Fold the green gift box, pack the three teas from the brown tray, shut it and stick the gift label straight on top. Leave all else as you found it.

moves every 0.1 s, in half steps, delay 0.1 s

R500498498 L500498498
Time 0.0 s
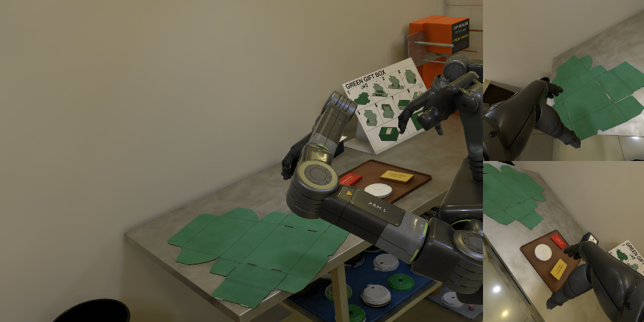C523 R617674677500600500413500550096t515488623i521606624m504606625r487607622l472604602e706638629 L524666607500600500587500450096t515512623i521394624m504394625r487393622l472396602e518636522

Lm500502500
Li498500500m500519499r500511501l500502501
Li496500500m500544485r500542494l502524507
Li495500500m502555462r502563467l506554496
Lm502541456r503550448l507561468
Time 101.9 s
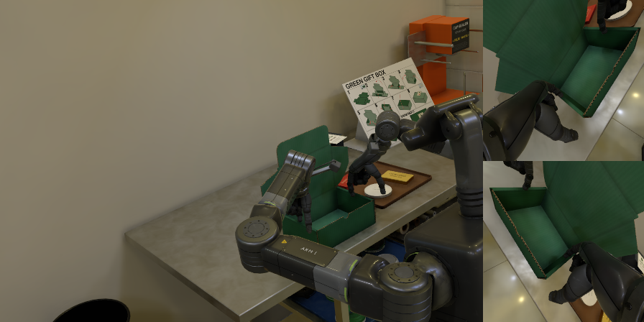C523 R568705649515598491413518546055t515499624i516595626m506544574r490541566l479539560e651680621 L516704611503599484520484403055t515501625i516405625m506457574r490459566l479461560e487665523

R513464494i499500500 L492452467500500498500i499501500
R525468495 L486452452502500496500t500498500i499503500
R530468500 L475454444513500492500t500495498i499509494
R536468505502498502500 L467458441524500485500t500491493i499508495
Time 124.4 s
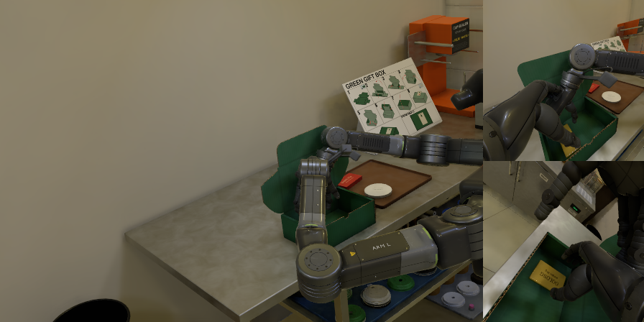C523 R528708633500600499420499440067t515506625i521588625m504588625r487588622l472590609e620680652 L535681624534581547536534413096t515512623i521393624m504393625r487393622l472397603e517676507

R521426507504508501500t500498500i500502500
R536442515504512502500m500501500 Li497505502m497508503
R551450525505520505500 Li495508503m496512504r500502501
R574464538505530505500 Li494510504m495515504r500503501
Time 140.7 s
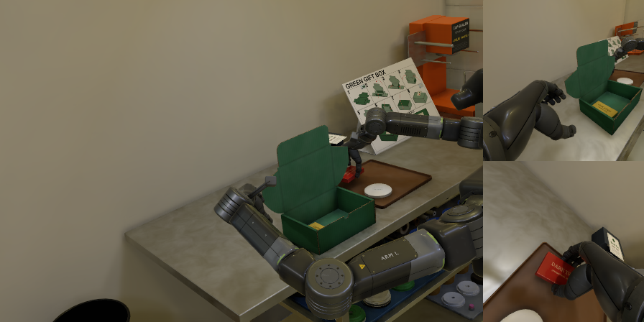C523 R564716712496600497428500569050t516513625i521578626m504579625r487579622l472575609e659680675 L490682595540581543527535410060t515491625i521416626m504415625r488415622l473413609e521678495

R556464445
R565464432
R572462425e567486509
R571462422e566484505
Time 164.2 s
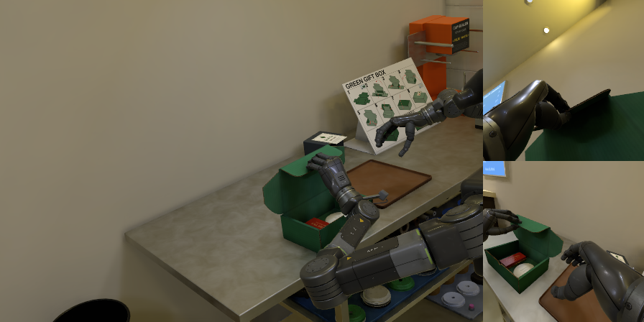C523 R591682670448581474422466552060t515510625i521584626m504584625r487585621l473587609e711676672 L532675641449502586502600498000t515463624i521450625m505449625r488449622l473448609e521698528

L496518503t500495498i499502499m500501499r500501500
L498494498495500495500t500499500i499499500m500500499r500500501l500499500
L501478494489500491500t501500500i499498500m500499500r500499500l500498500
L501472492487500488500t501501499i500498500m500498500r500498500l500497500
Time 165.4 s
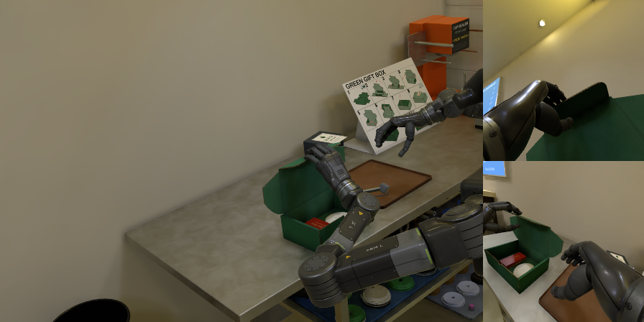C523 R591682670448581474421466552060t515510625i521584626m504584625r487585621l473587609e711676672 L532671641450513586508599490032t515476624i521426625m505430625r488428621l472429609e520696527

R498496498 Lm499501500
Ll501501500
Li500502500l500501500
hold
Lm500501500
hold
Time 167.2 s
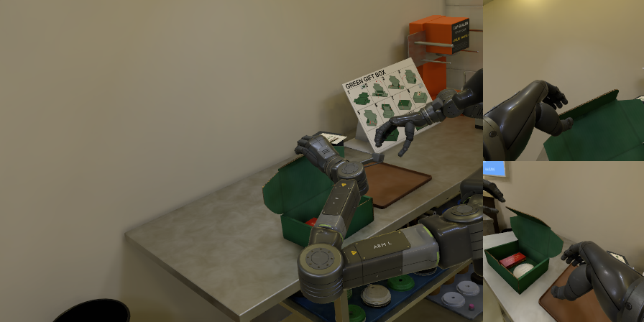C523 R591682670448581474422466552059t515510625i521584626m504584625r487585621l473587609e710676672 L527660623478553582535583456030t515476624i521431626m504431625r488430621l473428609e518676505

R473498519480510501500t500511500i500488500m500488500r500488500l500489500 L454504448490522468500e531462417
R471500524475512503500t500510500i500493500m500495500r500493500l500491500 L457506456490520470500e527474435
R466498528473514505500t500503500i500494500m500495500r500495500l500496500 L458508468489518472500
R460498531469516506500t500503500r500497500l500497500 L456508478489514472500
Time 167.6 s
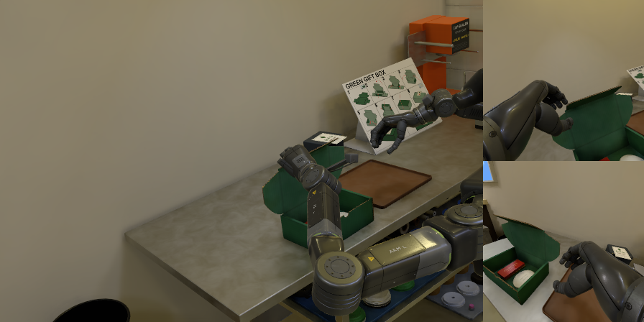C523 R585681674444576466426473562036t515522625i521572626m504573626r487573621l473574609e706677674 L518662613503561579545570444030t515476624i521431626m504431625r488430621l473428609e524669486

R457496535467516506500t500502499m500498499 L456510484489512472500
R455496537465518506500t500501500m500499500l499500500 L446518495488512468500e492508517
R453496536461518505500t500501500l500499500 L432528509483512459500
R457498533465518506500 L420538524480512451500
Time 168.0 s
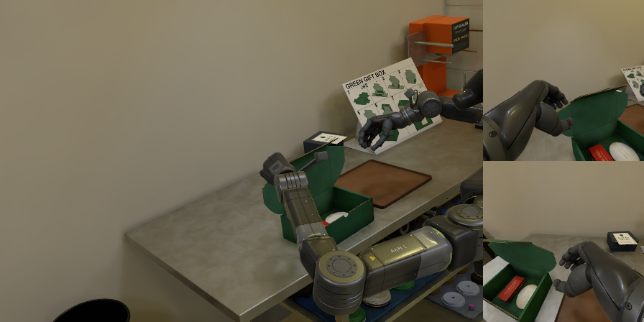C523 R575680681437563456435488575031t515523624i521569626m504570625r487570621l472572609e697680676 L508666611524565572553553434030t515476624i521431626m504431625r488430621l473428609e524668485

R466498528473514505500t500501500 L409542535477512447500
R480498518483510504500 L411544537477512447500
L421540534480508453500
R502496500l500501500 L432534527483506459500
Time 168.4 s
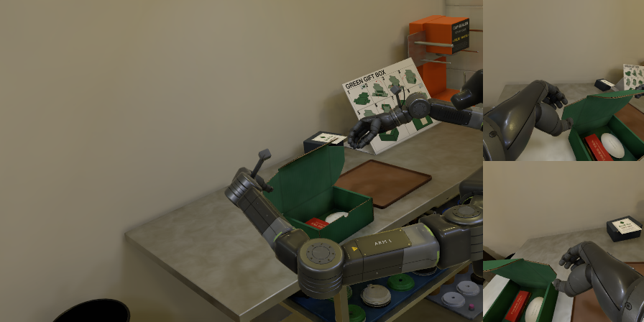C523 R568680686431554451442500581030t515524624i521569626m504570626r487570621l473571609e690681677 L492674617552562559560523424030t515476624i521431626m504431625r488430621l473428609e518671503

R504496499500500500500 L449524520486504470500
L466516514490502481500
L483508506495500491500
hold
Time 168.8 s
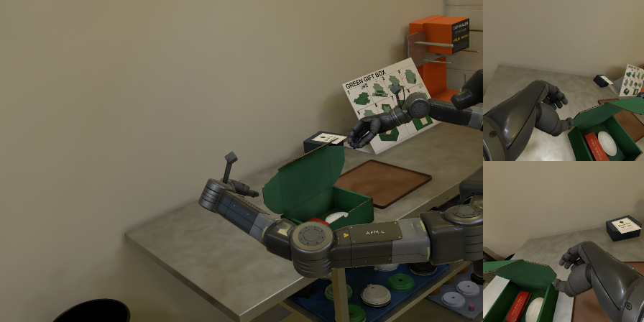C523 R568680686431553451442501582030t515524624i521569626m504570626r487570621l472572609e690681677 L481680621568553551560500420030t515476624i521431626m504431625r488430621l473428609e516672522

hold
L502496498
hold
hold
R502498500 L504498502
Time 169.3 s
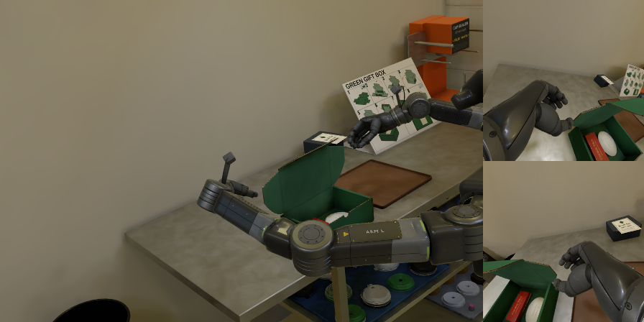C523 R568680686431553451442500582030t515524624i521569626m504570626r487570621l472572609e690681677 L480680621568553551560500420030t515476624i521431626m504431625r488430621l473428609e516672524

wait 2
L502496498
hold
Rt500501500i500499500m500499500r500499500l500499500 Lt500499500i500501500l500501500
R488498498502496502500 L514498498502494502500t500497500i500502500r500501500
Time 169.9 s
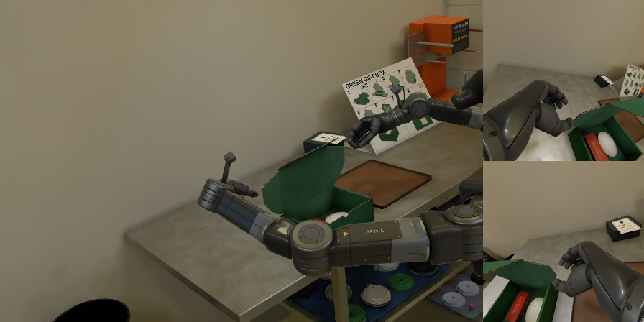C523 R568680686431553451442500582030t515524624i521569626m504570626r487570621l472572609e690681677 L480680622568553551560500420030t515476624i521431626m504431625r488430621l473428609e516672524

R468498498505490505500t500501500i500498500m500498500 L533498498505488505500t499500500i500501500
R457498490505490505500t500503499i500498499r500497500l500497500 L542498503505490505500t500496500i500506500m500505500r500505501l500505500
R458498480504494502500t500501500i500499500l500498500 L541498513504494502500t500496500r500510501e501498474
R466498480t500504500i500495500m500494500r500495500l500495500 L534498520i500506500m500505500r500505500l500505500
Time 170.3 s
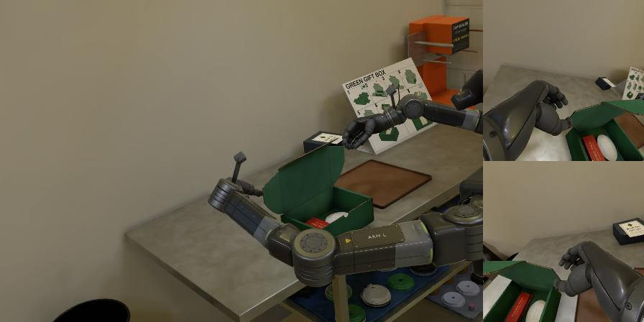C523 R564680686432553449439498579028t515525624i521567626m504568626r487569621l472571609e684683678 L484680622564553555564503423027t515474624i521432626m504431625r488431621l473429609e516673515

R473498478i500496500r500495500l500495500 L530496520t500496500i500505500m500505500r500505500l500505500
R478498481500500500500t500504500i500495500m500494500r500495500l500495500e478494499 L526498519t500496500m500505500l500505500
R479496479t500504500i500496500m500496500r500495500l500495500e480494499 L524498517
R480496481t500504500r500497500e480496499 L524498517t500497499i500502499m500501500
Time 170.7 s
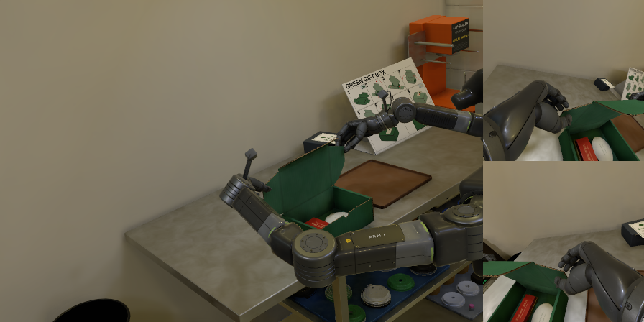C523 R556680681433553448437497578018t515529624i521562625m504562626r487563621l472565609e678682678 L491680627563553557565504424014t515469624i521440626m504439625r488439622l473437610e516672515

R480500479t500504500i500497500m500497500r500497500l500497500 L524498517t499500500i500502500m500501500r500502500l500501500
R488498486t499504500i500495500m500494500r500495500l500494500 L517494512t500497500i500505500m500505500r500506500l500506500
R497498494t499504500i500495500 L507496505
Rt500504500i500494500m500494500r500495500l501494500 Lt500496500i500506500m500505500r500506499l500506500
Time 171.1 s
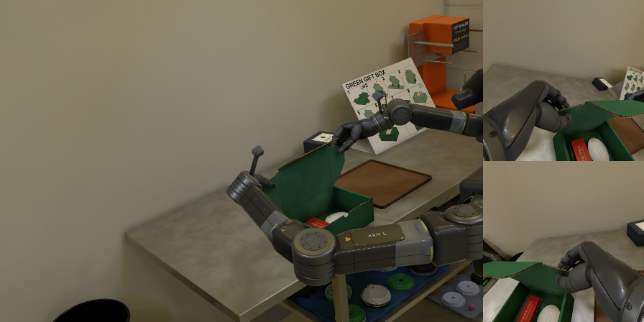C523 R552680678433553448437497578009t515534624i521558626m504558626r487558622l472560609e675681678 L495680630563553557565504424009t515466624i521443626m504442625r488442622l473440610e516672516

Rt500505500i500494500m500497499r500495500l501496500 Lt500496500i500505500m500505500r500505499l500504500
Rt500505500m500500499 Lt500496500
Rt500502499i500497499m500498499r500495500l500496500 Lt500496499i500504499m501501500r500505500l500505500
Rt501510496i499494497m500496498r501498499l500495500 L504498499t501489496i500507497m501501498r500501500
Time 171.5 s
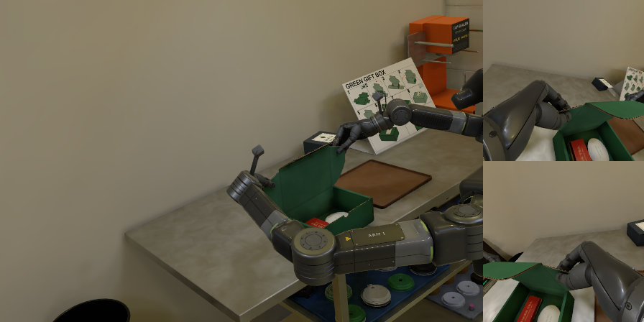C523 R552680678433553448437497578001t515537625i521553626m504553626r487553622l473554610e675681678 L495680630563553557565504424001t515463625i521448626m504447626r488448622l473446610e516672516

Rt502517493i499491496m500494498r501497499 Lt502481492i499510495m501503497r500502499
Rt502521492i499490496m500495498r501497499 Lt502480492i499510495m500504497r501503498
Ri499490496r500498499 Li498512495m500505498l500502499
R504498497500508500500m501495498r500497499 L504498497500490498500
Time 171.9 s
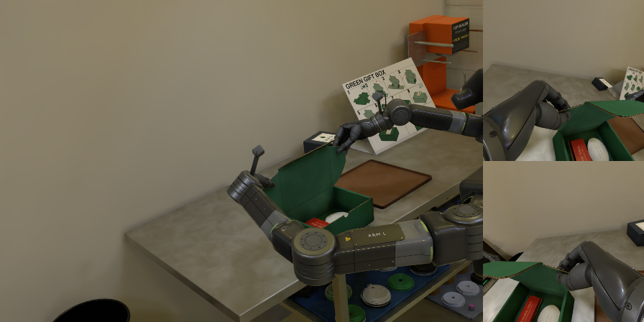C523 R552680678433553448437496578000t515538624i521552626m504552625r488551622l472550610e675681678 L495680630563553557565504424000t516461624i521448625m504448624r487449622l472450610e516672516

R507498493500522500500i499489495 L507498495500476498500r500502499
R510498487498534502500 L511498491500466500500
R510500485498540502500 L513500490500460500500
R508500487498542502500 L513500490500458498500
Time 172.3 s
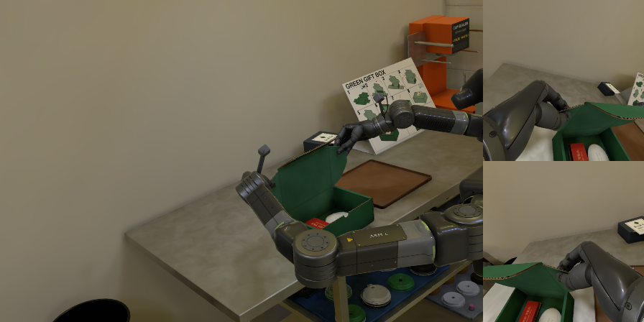C523 R552680677428553456446496584000t515539624i521552625m504552625r487551622l472549610e676681678 L496680630557553563573503432000t515462624i519449625m504449625r488449621l472451609e517669510

R506498489498540502500 L513500490501460496500
R506498489498538502500 L515502492500462498500
R504500484498540502500i499491496l501498499e460502495 L517502492500460498500
R505500480498542502500 L519502492500456498500
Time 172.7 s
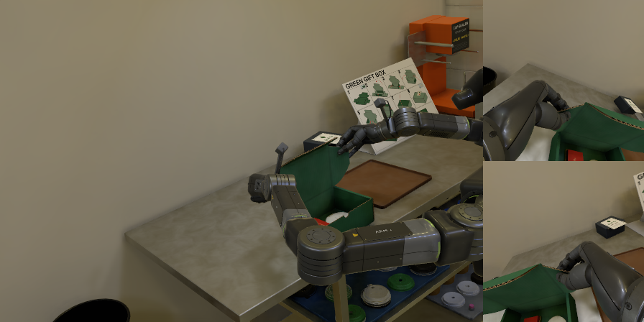C523 R553680675417552480475496597000t515538624i521551625m504551625r487551622l472550610e672684677 L498680628534552578591504458000t515462624i519449625m504449625r487449621l472451609e519663503

R505500478498544502500 L521502493501454496500
R503500478498544502500 L523502495502454496500e494500528
R499500476498546502500 L523502497502454498500t501481493m500503499l502501500e493496539
R497500473498546502500 L524502499500454498500e493492556
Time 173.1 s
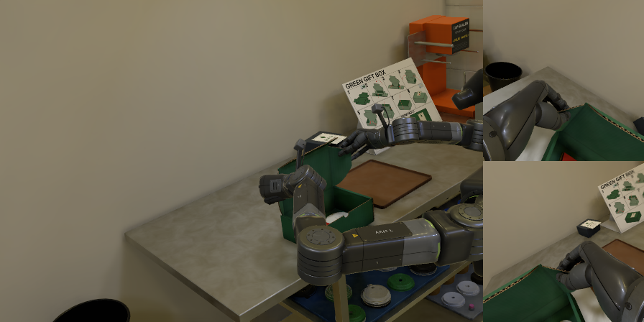C523 R554680672414551506505497600000t515538624i521551625m504551625r487551622l472551610e661684675 L501680627509551586599503488000t515462624i519449625m504449625r487449621l472451609e518664505

R494500471498542500500 L530502504501456496500e493490568
R486500468498538500500 L535500511501460496500e496488580
R478498465498528502500 L540500519500470498500e498490578
R477500463502518502500 L542502522502480500500e501500571
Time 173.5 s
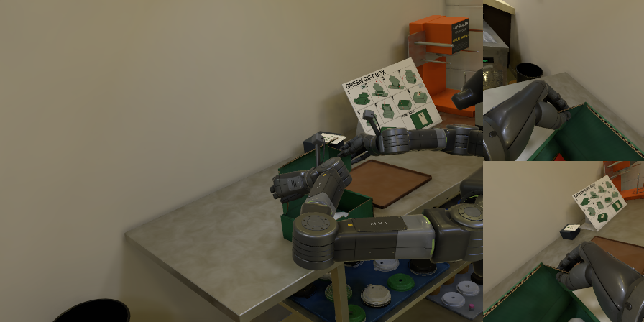C523 R553680668419550529532497595000t515539624i521552625m504551625r487551622l473549610e644683669 L505680627485550585599502516000t515461624i519449626m504448625r487449621l473451610e517661517

R490506466509508507500 L535508509509490507500e499520538
R504512470514500514500 L529514494514498514500e497542510
R512518469520496517500t500517493r500499499 L528520485518502516500e495558493
R512520471522496517500e506534499 L528522485520504517500t499483493l499500500e497562492
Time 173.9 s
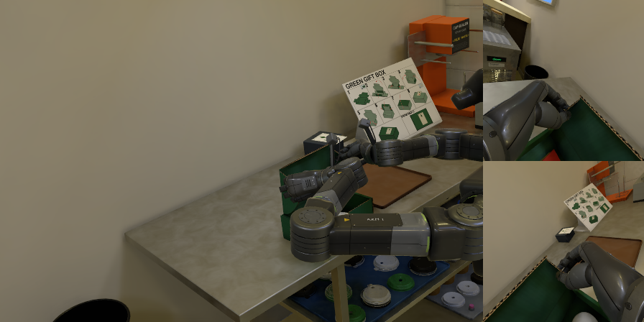C523 R552681663420543543545495589000t517540624i521555626m504553626r488548621l473548609e637683665 L511681628471543586595506530000t516461624i519445627m504448625r488451621l474452609e517665524

R512522471522496519500e507548493 L526524485522504517500e499564490
R512524473522494519500e509554491 L526526487522504519500e503566490
R511526475522494517500e511554489 L524528487522502519500e505566491
R509528475522496517500e512556487 L524530489520502519500e507566491
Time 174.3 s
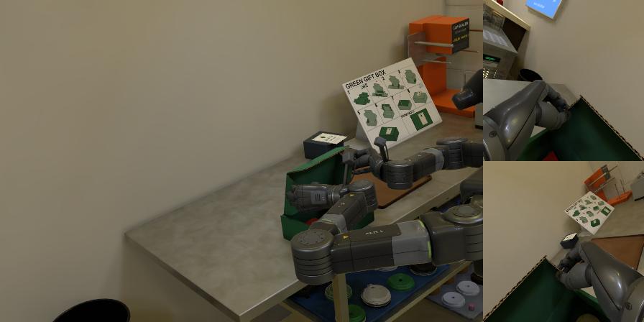C523 R555684658416524549547487587000t517540624i521555626m504553626r488548620l473548609e639692664 L514684623466524591594514531000t516460624i519445627m504448625r488451621l473452609e516677521

R509530477522496517500t498517493i499486495m500493497e514556486 L522532489520504519500e511566489
R509530479522494517500e518554488 L519532490520504517500e514566488
R509532481522494517500e520554486 L517534492520504519500t498483493i501516494e518574484
R510532485524496517500e522552485 L515534492522504519500e529590480
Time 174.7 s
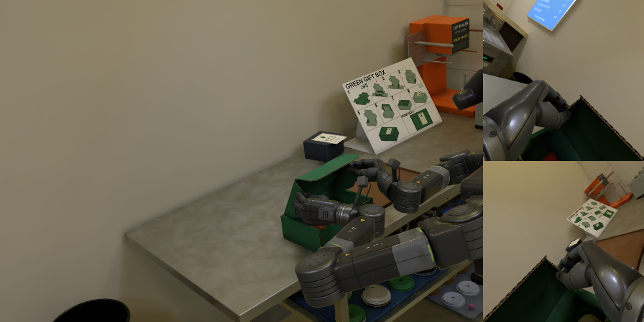C523 R559689654414504551549480585000t517540624i521556626m504553626r487548620l473548609e642703662 L518688619464504593592521534000t516460624i519445627m504448625r488451621l473452609e518690518

R510534485524496515500e524550485 L513534492522504519500e542608471
R510534487524496515500e526548483 L513532492520502519500e559620465
R509530489520496515500e526546483 L513528492518502518500t496484493i498515494e577624466
R507526491517496510500e522538485 L509524493514502516500e583612468
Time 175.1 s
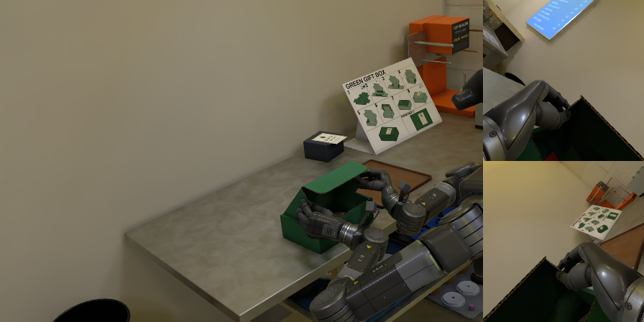C523 R561694652414484549552472581000t517540624i522555626m504552625r487548620l473548609e646713659 L520694616466485593589527537000t517460624i522445627m504448625r488451621l473452609e527711512

R503518494e513522490 L505518495e557570479
L500508498501500504500
hold
Rt497517493i498486494
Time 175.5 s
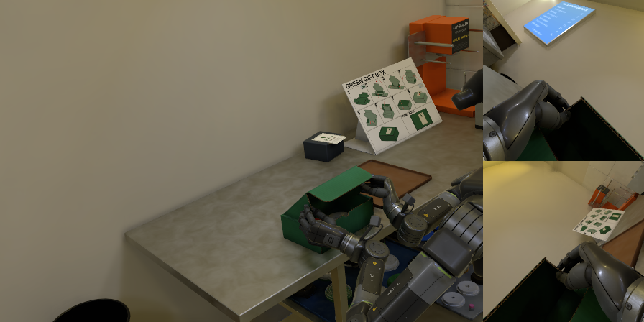C523 R563697651415476547553470579000t516540624i522555626m504552625r487548620l473548609e649718656 L521697615468476592587531538000t516461624i521446626m504449625r488451621l473452609e538726508

L499502504
R494502501500500498500e499508494 L493502509498502500500e512514502
R490502503501504496500e498514488 L488502515498506500500e520522501
R487504504501506496500e494516483 L484502518498506500500e524526501
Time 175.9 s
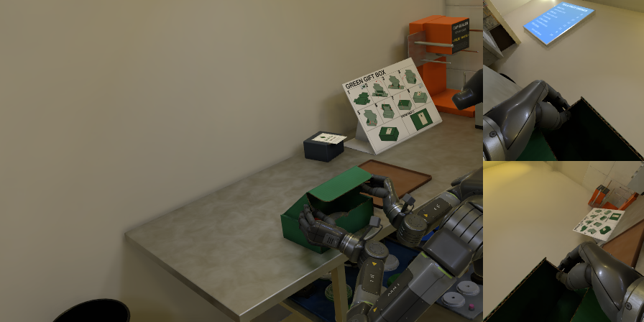C523 R563697651415476547553470579000t516539624i520554626m504552625r487548620l473548609e649719656 L521697615469476592587531538000t516461624i521446626m504449625r488451621l473452609e539727508

R487504504501506496500e494514483 L481502520498506500500e526526503
R489504505501504496500e496514485 L486502518498506500500i499515494m500502499e522522505
R492504503501502496500e498514488 L490502513498506500500e516516504
L495502507
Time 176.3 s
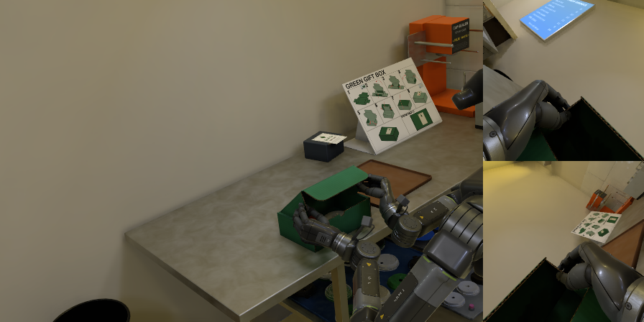C523 R561697652418475551557469576000t515539624i520554626m504552625r487548620l473548609e648722653 L517697619473476593589531534000t516461624i521446626m504449625r488451621l473452609e543731508

hold
Lt496483493
hold
Lt497489496i500510497m500501500
L502502502t499497499i500502499
Rt497517493i500486495 L504502501t500501500i500499500m500499500r500499500l500499500
L504502499t500501500m500499500r500498500l500498500e510508497
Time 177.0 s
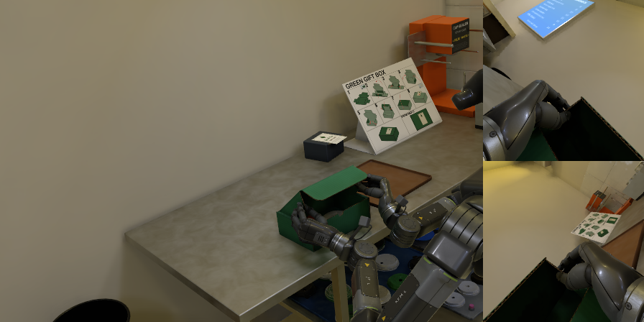C523 R561697652418475552558469576000t515539624i520554626m504552625r487548620l473548609e648723652 L516697620475476594589531532000t516461624i521446627m504448625r488451621l473452609e544732508

L504500497500500502500t500499500i500501500m500500499r500499500l500499500e513510496
L507494491t500500499i500501499m500500499r500499500l500499500
L510488485t500505500i499497499m500496499r500495500l500496500
L512484483t500512500i500486499m500488500r500488500l499483501
